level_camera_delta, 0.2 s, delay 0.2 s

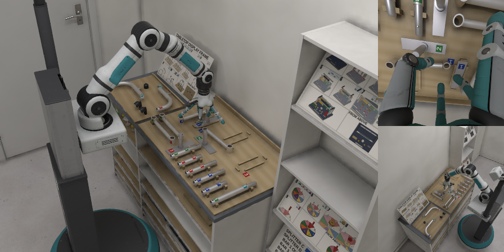R 82 1346 1850, 0 100 0, 25 0 97, 57, tips 0 -36 147, 112 -37 130, 22 30 147, -22 30 146, -113 -37 129. Base. Camera 1488, 0 60 80, 100 -1 0

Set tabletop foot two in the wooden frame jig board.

R513495432500528500500t500500500i502499498m500500500r500500500l501501501
